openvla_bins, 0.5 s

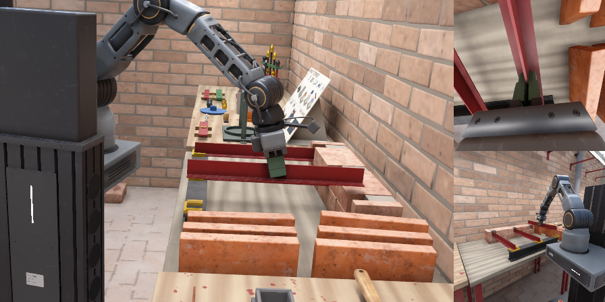R 119 46 1266, 18 95 27, 2 27 -96, 3. Base. Camera 1298, 6 -96 -26

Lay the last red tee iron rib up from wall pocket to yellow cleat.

128 145 113 128 128 128 1 128 128 128
